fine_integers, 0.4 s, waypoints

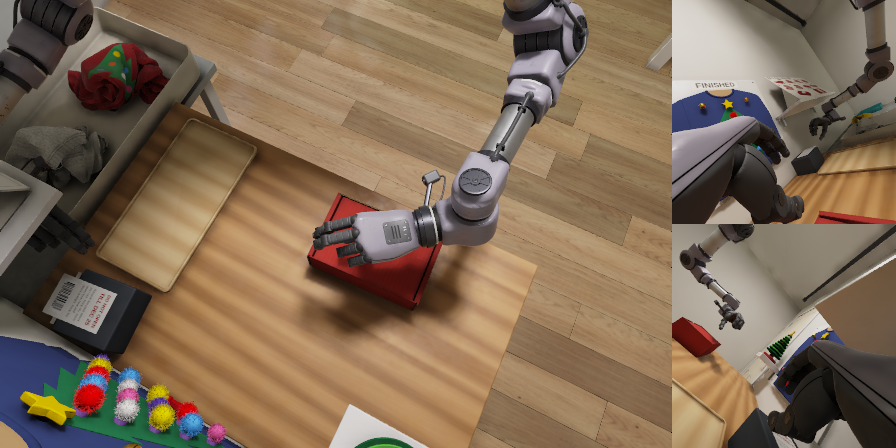R 499 -250 128, 33 72 -61, 10 62 78, 31, tips 15 24 124, 23 70 125, 5 69 126, -11 40 66, -27 38 59. L 379 182 162, 22 -68 -70, -41 59 -70, 51, tips 15 -14 124, 24 -80 125, 5 -80 125, -11 -40 66, -27 -38 59. Base. Camera 597 274 890, -31 -13 -94, -28 96 -3
49880,-25034,12765,3416,25826,12209,3050,1463,2406,12419,2251,6962,12515,500,6950,12558,-1130,4011,6619,-2707,3770,5930,37948,18227,16160,-7408,27643,-11977,5131,1502,-1394,12393,2353,-8038,12521,500,-8012,12526,-1132,-4022,6581,-2710,-3782,5904,0,0,0

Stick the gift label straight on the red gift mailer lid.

49888,-25043,12776,3419,25827,12201,3038,1473,2400,12418,2266,6942,12495,500,6938,12554,-1127,3997,6662,-2710,3769,5938,37962,18222,16158,-7398,27647,-11966,5099,1510,-1384,12392,2344,-8051,12522,500,-7961,12541,-1112,-3965,6560,-2722,-3810,5857,3894,-8118,437
